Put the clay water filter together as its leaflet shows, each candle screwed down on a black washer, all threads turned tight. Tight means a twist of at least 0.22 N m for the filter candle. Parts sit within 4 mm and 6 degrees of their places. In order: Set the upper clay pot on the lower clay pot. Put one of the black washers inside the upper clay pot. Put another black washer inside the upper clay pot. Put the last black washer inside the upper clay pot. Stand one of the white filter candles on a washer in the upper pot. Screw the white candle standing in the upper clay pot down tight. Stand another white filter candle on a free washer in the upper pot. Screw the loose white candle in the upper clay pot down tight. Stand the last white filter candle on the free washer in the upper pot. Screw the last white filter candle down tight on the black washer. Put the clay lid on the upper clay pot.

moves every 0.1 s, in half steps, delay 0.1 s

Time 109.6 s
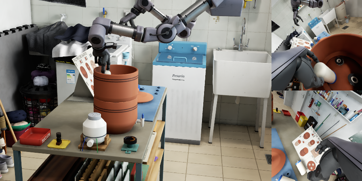C517 R486593863500600500404501471067t515506624i524587626m505587625r489540566l473538559e579584865 L463615703500600499496499400030t514485624i523424626m505455563r488458556l472461551e538570696

L501492496500398500500t500501500i500499500
L502498497502388501500t500503500i500496500m500500502r500500502l500500501
L502500497502384501500t501503500m500501506r500501505l500501504
L502500497500386500500i500497500r500501505l500501505
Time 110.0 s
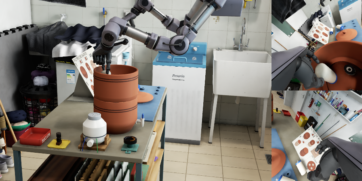C517 R486593863501600500404501471067t515506624i524587626m505587625r489540566l473538559e579584865 L464613702500600500565499424033t514486624i523422626m505455564r488458557l473461552e556584694

L503500500500384500500m500500506r500501506l500501505
L504502498499384502500m500500506r500501505
L504502498497386500500l500500502
L503502500497384500500r500500502
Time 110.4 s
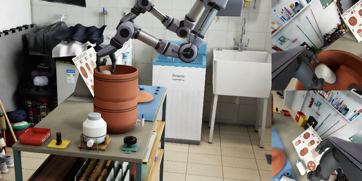C517 R486593863501600500404501471067t515506624i524587626m505587625r489540566l473538559e579584865 L464613702500600501599500488034t515487624i523420626m505456572r489460564l473462558e563590706

L503500502498384499500l500500501
L503500502498384499500
L502500504497386498500
L503504505497388498500
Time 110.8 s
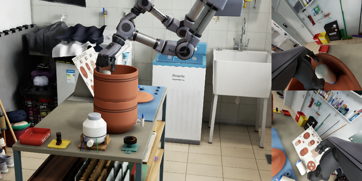C517 R486593863501600500404501471067t515506624i524587626m505587625r489540566l473538559e579584864 L465613702499600502574499568034t515488624i523420626m505456574r489460566l473462559e561589724

L502506504497390498500
L502510504497410498500
L500512503497432498500t500498500i500502500
L502512501500464497500t500495500i499505500
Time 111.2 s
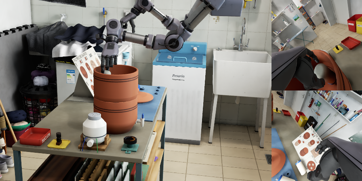C517 R486593863500600500404500471067t515506624i524587626m505587625r489540566l473538559e579584864 L465615702499600500500500600034t515488624i523420626m505456574r489460566l473462559e546577730

L500506500
L502504501t500501500i499505500
L500504500500504500500t500501500i499505500
L500504500500524500500t501494500i500506499
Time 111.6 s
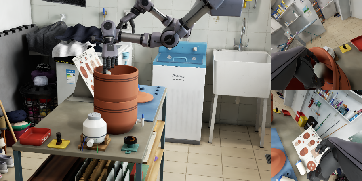C517 R486593863500600500404501471067t515506624i524587626m505587625r489540566l473538559e579584865 L466616703500600500489500599030t515485624i523425626m505456574r489460566l473462559e544576730

L500502500500550500500t501487499i499512498m500500497r500500497l500500498
L500502500500578500500t501481497i499517496
L500502497500602500500t501483497m500500497r500500497l500500497
L500502497500614500500t502482497i499519495m500500497r500500497
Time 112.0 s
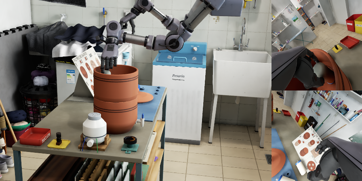C517 R486593863500600500404501471067t515506624i524587626m505587625r489540566l473538559e578584865 L465616702500600500534500594027t514483624i523426626m505456571r489460563l473462557e556585729

L498502496500614500500m500500497l500500498
L497502498500616500500m500500497r500500497l500500498
L497502498500614500500
L498502499502616501500m500500497r500499497l500499498
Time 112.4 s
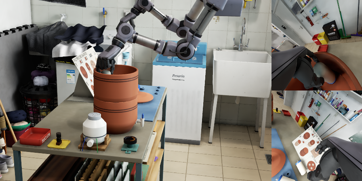C517 R486593863501600500404501471067t515506624i524587626m505587625r489540566l473538559e579584865 L464616702501600499593500538027t514484624i523426626m505456567r489460560l473462555e564591717

L497502500502616501500
L497502500501614498500m500500497r500499498l500499498
L497502500501616498500
L499502502503616500500
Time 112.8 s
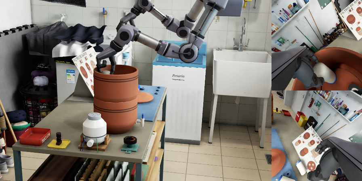C517 R486593863500600500404501471067t515506624i524587626m505587625r489540566l473538559e579584865 L464616702500600499589499455028t514484624i523427625m505456564r488459557l473461552e560587698

L500502500503614500500m500499499r500499499l500499499
L500502500501614498500
L500502500501610498500
L500500500501592498500
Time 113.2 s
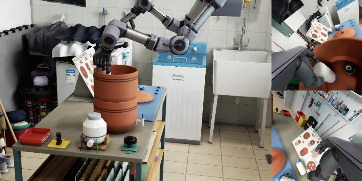C517 R486593863500600500404501471067t515506624i524587626m505587625r489540566l473538559e579584865 L463616703499600499536499407028t515484624i523426625m505455563r488458556l472460551e548578694

L502500501501568498500
L500500500501538498500
hold
hold
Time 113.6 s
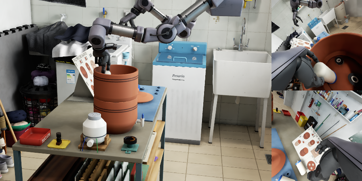C517 R486593863500600500404501471067t515506624i524587626m505587625r489540566l473538559e579584864 L464616703499600500485500401028t515484624i523426625m505455563r488458556l472460551e534565698

hold
Lt500491499i499509498
L498496499498496499500t501500500i500501500
L498490499498476499500t500501500i500499500
L498484499500450500500
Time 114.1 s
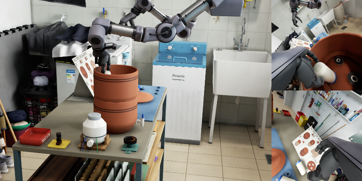C517 R486593863500600500404501471067t515506624i524587626m505587625r489540566l473538559e579584865 L463616703500600499491499400030t515485624i523425626m505455563r488458556l472460551e535567697

L501486496500420500500t500501500
L502492494501398498500i500499500
L502498497503390500500t500503500i500496500m500501504r500501503l500501503
L502500497502384501500t500502500m500502507r500501505l501502505
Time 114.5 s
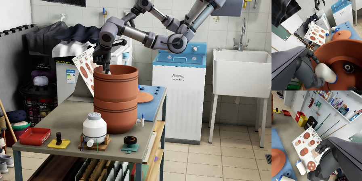C517 R486593863501600500404501471067t515506624i524587626m505587625r489540566l473538559e578584865 L463613702501600499548499412031t515486624i523424626m505455563r488458556l472460551e547578693

L502500497500384500500i500497500m500502507r500501505l501502505
L502500497500384500500m500500506r500501506l500501504
L501500498499384502500m500499504r500501505l500500503
L504502501497386500500m500499503
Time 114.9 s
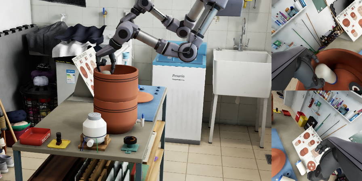C517 R486593863501600500404501471067t515506624i524587626m505587625r489540566l473538559e578584865 L464613702500600501599500489034t515488624i523420626m505457572r489460564l473462558e564590706

L504502501498386499500
L504502501498386499500r500500501l500500501
L503500502497386498500
L502500504497386498500
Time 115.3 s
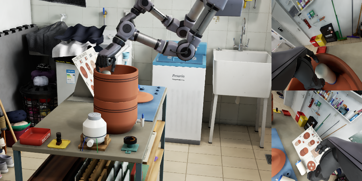C517 R486593863501600500404501471067t515506624i524587626m505587625r489540566l473538559e579584864 L465613702500600502574499567034t515488624i523420626m505456574r489460566l473462559e561589724

L502502504497384498500
L502506504497390498500
L502510504497410498500
L500512503497434498500t500498500i500502500
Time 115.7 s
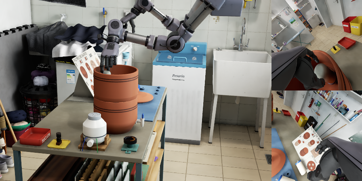C517 R486593863500600500404501471067t515506624i524587626m505587625r489540566l473538559e579584864 L465614702499600501512500599034t515488624i523420626m505456574r489460566l473462560e551582729

L502512501500464497500t500495500i499505500
hold
L502504501t500501500i499505500
L500504500500504500500t500501500i500501500
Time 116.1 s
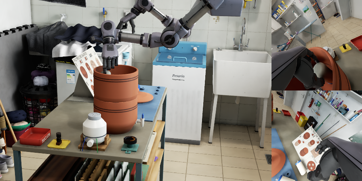C517 R486593863500600500404501471067t515506624i524587626m505587625r489540566l473538559e579584865 L466616702500600500489500599030t515486624i523424626m505456574r489460566l473462560e544576730

L500502500500524500500t501493499i500506499m500500499r500500499l500500499
L500502500500550500500t501486498i499513497m500500497r500500497l500500497
L498502499500578500500t501482497i499517496
L500502497500602500500m500500497r500500497l500500498
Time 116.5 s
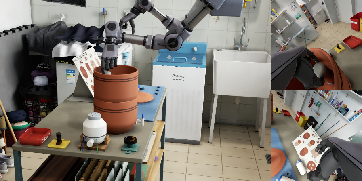C517 R486593863501600500404501471067t515506624i524587626m505587625r489540566l473538559e579584865 L465616702500600500515500599028t515484624i523426625m505456572r489460564l473462558e548579730

L500502497500614500500t501483497i498518496m500500497r500500497l500500498
L498502496500614500500m500500497l500500498
L497502498500612500500m500500497r500500497l500500498
L497500498502616501500
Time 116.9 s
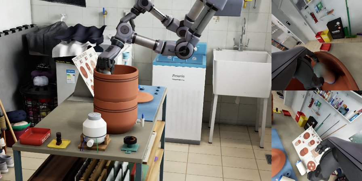C517 R486593863501600500404501471067t515506624i524587626m505587625r489540566l473538559e579584865 L465617702501600500588499548028t514484624i523426625m505456568r489460560l473462555e564590721

L497500498502616501500m500500497r500499497l500499498
L497502500502616501500
L497502500501612498500m500500497r500499498l500499498
L497500500501614498500
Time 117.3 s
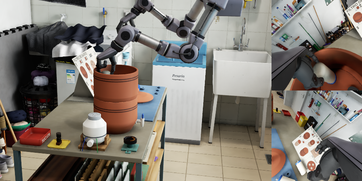C517 R486593863501600500404501471067t515506624i524587626m505587625r489540566l473538559e579584865 L464617702500600499594500465028t514484624i523427625m505456564r488459557l473461553e563589702

L497502500501614498500
L498502499501614498500t503482497i499517496m500499499r500499499l500499499
L500500500501614498500
L499500502502614497500
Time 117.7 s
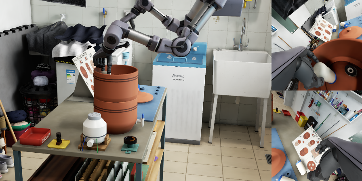C517 R486593863500600500404501471067t515506624i524587626m505587625r489540566l473538559e579584865 L463617703499600499536499407028t516484624i523427625m505455563r488458556l472460551e548578694

L500500500502592497500
L502500501501566498500t500482497
L502500501500534500500
L500500500500512497500
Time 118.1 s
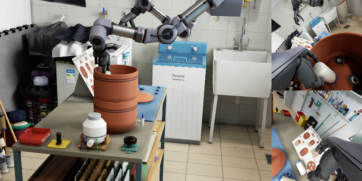C517 R486593863500600500404501471067t515506624i524587626m505587625r489540566l473538559e579584864 L464617703499600500486500401028t516484624i523426625m505455563r488457556l472460551e535566698

hold
hold
L498498499500500500500t500487498i499513497
L498496499500496500500t500496500i500504500
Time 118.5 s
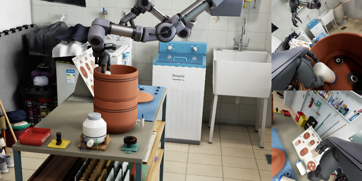C517 R486593863501600500404501471067t515506624i524587626m505587625r489540566l473538559e579584865 L464617703500600500485500401028t515484624i523426625m505455563r488457556l472460551e534565698

L498490499500476500500t500501500i500499500
L497484498498450499500
L499484494498422499500t500501500
L501490496500398500500i500499500
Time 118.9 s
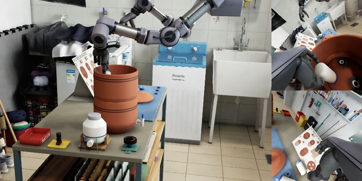C517 R486593863500600500404501471067t515506624i524587626m505587625r489540566l473538559e578584865 L463614703500600499519499402030t515485624i523425625m505455563r488457556l472460551e542574694

L505498497503386500500t500503500i500496500m500501502r500501502l500501502
L504500498503384500500m500501506r500501505l500501504
L502500497500384500500t500501500i500497500r500503506l501502505
L501500498499386502500m500500506r500502506l500501505
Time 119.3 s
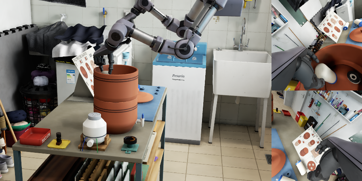C517 R486593863501600500404501471067t515506624i524587626m505587625r489540566l473538559e578584865 L464613702501600500580499440034t515487624i523421626m505456567r488459559l473461554e556584694

L501502498499386502500m500500506r500501505l500501504
L504502498500384500500
L506502499498384499500
L504502501497386498500m500500501r500500501l500500501
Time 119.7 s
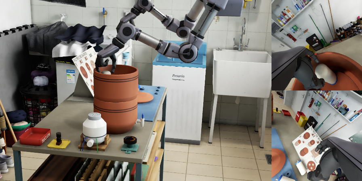C517 R486593863501600500404501471067t515506624i524587626m505587625r489540566l473538559e579584865 L464613702500600502598500520034t515487624i523420626m505456573r489460565l473462559e564591711

L502500504497384498500
L502500504497386498500
L503504505497384498500
L503506505497388498500
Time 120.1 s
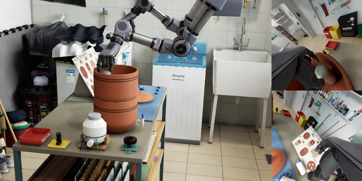C517 R486593863500600500404501471067t515506624i524587626m505587625r489540566l473538559e579584864 L465614702500600501549499587034t515487624i523420626m505456574r489460566l473462560e558587727

L502510504497410498500
L500514503498434499500t501498500i500502500
L502512501498464499500t500495500i499505500
L500506500t500495500
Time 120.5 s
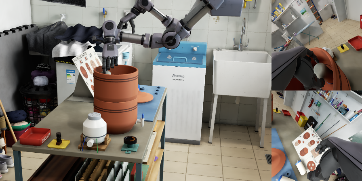C517 R486593863500600500404501471067t515506624i524587626m505587625r489540566l473538559e579584864 L465616702499600500490500600031t515486624i523422626m505456574r489460566l473462560e545576730

Lt500501500i499505500
L500502500501504498500t500501500i500501500
L501504498501524498500t501489499i499510498m500500499r500500499l500500499
L500504500500550500500t502478496i499520495m500500497r500500497l500500497
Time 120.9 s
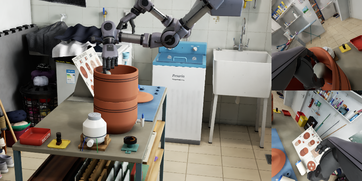C517 R486593863500600500404501471067t515506624i524587626m505587625r489540566l473538559e579584865 L465616702500600500493500600030t515486624i523425626m505456574r489460566l473462560e544576730

L500504500500582500500t503470493i498527491
L500504497500604500500m500500497r500500497l500500497
L500504497500618500500i498528491m500500497r500500497l500500498
L498504496500618500500t504471493m500500497l500500498
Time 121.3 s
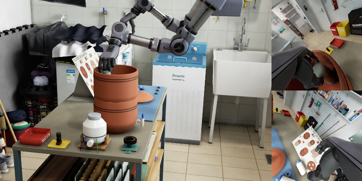C517 R486593863501600500404501471067t515506624i524587626m505587625r489540566l473538559e579584865 L465617702500600500562499579027t514483624i523427625m505456570r489460562l473462556e559587727

L498504496500622500500m500500497r500500497l500500498
L498504499500620500500
L498506499502620501500m500500497r500499497l500499498
L498506499502620501500
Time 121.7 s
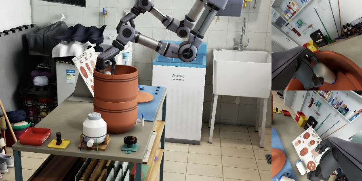C517 R486593863501600500404501471067t515506624i524587626m505587625r489540566l473538559e579584865 L464617702501600500599499513027t513483624i523427625m505456567r489460559l473462554e565591716

L498506499500620500500m500500497l500499498
L497506500500620500500m500499498r500499499
L497506500503618500500
L497506500503616500500m500499499r500499499l500499499
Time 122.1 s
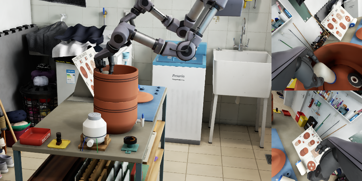C517 R486593863500600500404501471067t515506624i524587626m505587625r489540566l473538559e579584865 L464617703500600499574499433027t514483624i523427625m505456563r488459557l473461552e559587697

L500506500503596500500
L502506501503570500500
L503506500501540498500
L503506500t496470492r500499500
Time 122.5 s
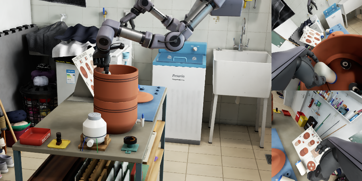C517 R486593863500600500404500471067t515506624i524587626m505587625r489540566l473538559e579584865 L463617703500600500520500402028t521484624i523427625m505455563r488458556l472460551e543574694

Lt494470492
hold
Lt494478495i498521494
Lt498492499i500507499
L503504500t501500500i500499500
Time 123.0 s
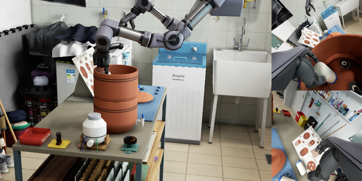C517 R486593863500600500404501471067t515506624i524587626m505587625r489540566l473538559e579584865 L463617703500600500519500402028t521484624i523426625m505455563r488457556l472460551e543574694

L501502498t500501500
L500496500t500501500
L500476500t500501500i500501500
L500452500t500503500i500498500
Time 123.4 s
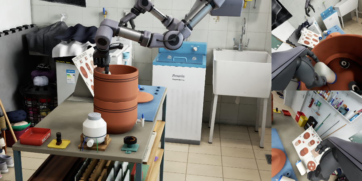C517 R486593863501600500404501471067t515506624i524587626m505587625r489540566l473538559e579584865 L463616703500600500518500402031t521486624i523424625m505455563r488457556l472460551e543574694

L500432500t498505500i501494500m500501503r500501503l500501502
L500424500t496503500i501495500m500501506r500501505l501502505
L500430500t495501500m500500506r500501505l500502506
L500440500m500500506r500501505l500501505
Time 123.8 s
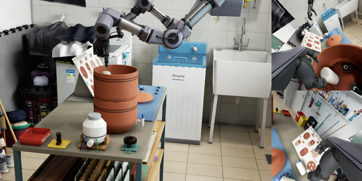C517 R486593863500600500404501471067t515506624i524587626m505587625r489540566l473538559e579584865 L463600703500600500518500402037t518489624i524419625m505456568r488458561l473462555e541571692

L500466500t498500500m500500505r500501505l500500504
L500490500m500501504r500501504
hold
Lt499499500
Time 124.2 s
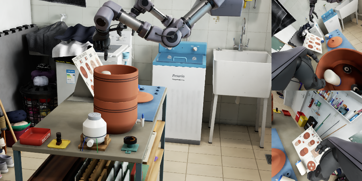C517 R486593863501600500404501471067t515506624i524587626m505587625r489540566l473538559e579584865 L463596703500600500518500402037t516489624i524419625m505457573r489460566l473462559e540570692

R500506500 Lm500500501
R504530498499498502500
R508558496499494502500
R514586495499494502500
R514598495499496502500
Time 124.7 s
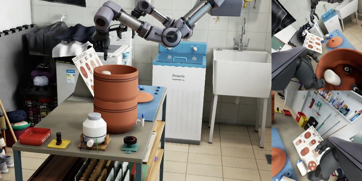C517 R487599863500600500405500469067t515506624i524587626m505587625r489540566l473538559e582585864 L463596703500600500518500402036t515489624i524419625m505457574r489460566l473462559e540570692

R517606498499496502500
R517606498499494502500
R518608499
R518604496499496502500
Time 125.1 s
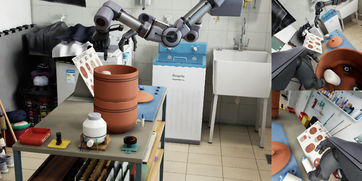C517 R491624862499600499406499465067t515506624i524587626m505587625r489540566l473538559e592591858 L463596703500600500518500402036t515489624i524419625m505457574r489460566l473462559e540570692

R520606498500494500500
R520604500500494500500
R522606502498494499500
R523604503498494499500
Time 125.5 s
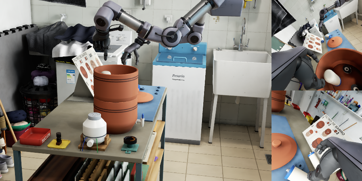C517 R495647862499600498408499462067t515506624i524587626m505587625r489540566l473538559e595593854 L463596703500600500518500402036t515489624i524419625m505457574r489460566l473462559e540570692

R522590504500494497500
R519568505500496497500
R511538506500498500500
hold
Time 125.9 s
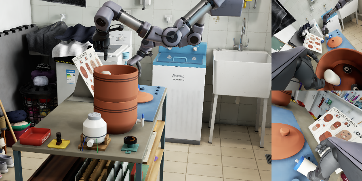C517 R499664863502600497409500458067t515506624i524587626m505587625r489540566l473538559e593593853 L463596703500600500518500402036t515489624i524419625m505457574r489460566l473462559e540570692

hold
R500500500
R500504500
R501524498500498500500
